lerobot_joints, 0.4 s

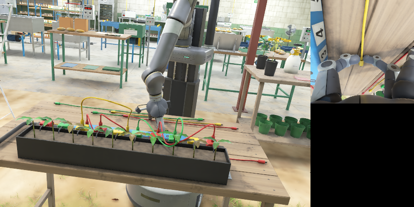R joints -22 61 -17 99 31 44 109, 535 117 5, -19 15 -97, -83 -56 7, 7, tips 0 -18 157, 30 125 157, 0 12 161, -30 125 156. Torso joints 875. Base. Camera 1640 534 572, -87 -36 -34, -41 91 9
{"j1.pos": -21.7, "j2.pos": 60.8, "j3.pos": -16.6, "j4.pos": 99.5, "j5.pos": 31.3, "j6.pos": 44.5, "j7.pos": 109.0, "grip.pos": 4, "thumb_x.pos": 0.0, "thumb_y.pos": -17.9, "thumb_z.pos": 157.1, "index_x.pos": 30.3, "index_y.pos": 124.9, "index_z.pos": 156.7, "middle_x.pos": 0.0, "middle_y.pos": 12.1, "middle_z.pos": 160.7, "ring_x.pos": -30.3, "ring_y.pos": 125.2, "ring_z.pos": 156.4, "t1.pos": 875.1, "forward.pos": 0.0, "left.pos": 0.0, "turn_left.pos": 0.0}

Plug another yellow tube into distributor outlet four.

{"j1.pos": -21.7, "j2.pos": 61.2, "j3.pos": -16.7, "j4.pos": 99.3, "j5.pos": 31.1, "j6.pos": 44.8, "j7.pos": 109.2, "grip.pos": 0, "thumb_x.pos": 0.0, "thumb_y.pos": -11.9, "thumb_z.pos": 153.7, "index_x.pos": 30.3, "index_y.pos": 116.4, "index_z.pos": 163.7, "middle_x.pos": 0.0, "middle_y.pos": -0.6, "middle_z.pos": 153.2, "ring_x.pos": -30.3, "ring_y.pos": 117.0, "ring_z.pos": 163.6, "t1.pos": 874.8, "forward.pos": -0.1, "left.pos": 0.0, "turn_left.pos": 0.0}
